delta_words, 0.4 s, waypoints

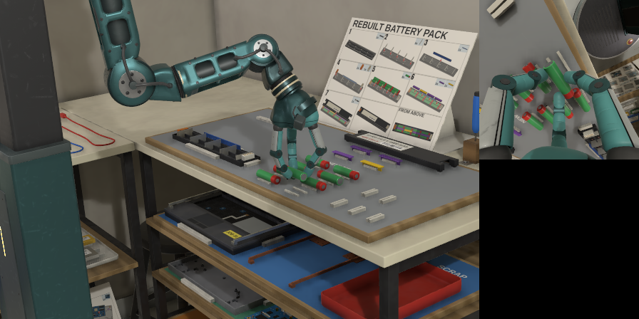R 78 530 1502, -3 100 -2, -89 -2 46, 30, tips 0 -27 153, 14 8 155, -24 14 153. Base. Camera 594, -2 32 95, 100 6 0

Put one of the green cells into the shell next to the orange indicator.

R left 50 up 28 away 126 tipaway 4 cw 21 tipright 3 close 16t500500500i490494495m501500500 B500500500
